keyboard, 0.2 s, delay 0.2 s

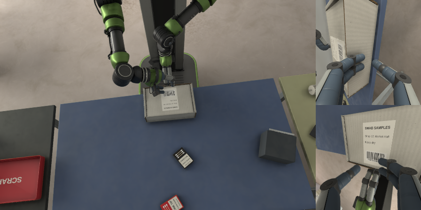R -28 888 446, 45 89 6, -87 45 -19, 39, tips 0 -26 146, 12 30 148, -12 30 148. L -24 973 509, 6 67 -74, -5 74 67, 15, tips 0 17 145, 12 -16 147, -12 -16 146. Base. Camera 1016, -7 92 37, 100 8 0

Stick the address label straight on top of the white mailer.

R> a40 r21 w6 e7 z41 L> s15 e1 x1
